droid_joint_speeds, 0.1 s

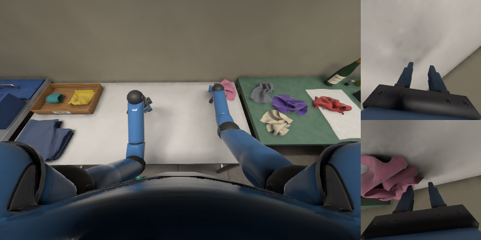R joints 2 37 50 -11 -43 15, 798 -270 43, 69 -15 -71, 21 98 0, 38. L joints 0 12 112 0 -99 -60, 571 214 117, 43 0 -91, 78 50 37, 40. Torso joints 657. Base. Head 0 60. Camera 97 0 766, 50 0 -87, 0 -100 0

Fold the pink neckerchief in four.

[0.05, 0.18, -0.51, 0.15, 0.40, -0.22, 0.59, 0.00, 0.00, 0.00, 0.00, 0.00, 0.00, 0.58, 0.000, 0.000, 0.000, 0.00, 0.00, 0.00]
